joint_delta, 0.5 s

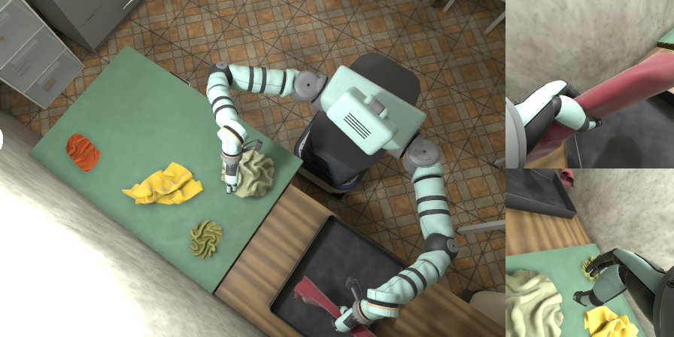R joints 104 87 -44 109 121 -95 55, 598 -236 163, 0 0 -100, 91 42 0, 40, tips 13 13 104, 18 66 105, 4 66 105. L joints 114 65 -55 68 106 -92 60, 761 251 158, 0 -16 -99, -100 0 0, 2, tips 11 -25 104, 15 -41 105, 3 -38 103. Torso joints 37. Base. Camera 747 -45 1245, -20 -15 -97, -57 82 -1

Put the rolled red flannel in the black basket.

R501500500500500499501501t500500500i500500500m500500500 L500501500500501500500498t503485496i502512495m500499500 B500512500
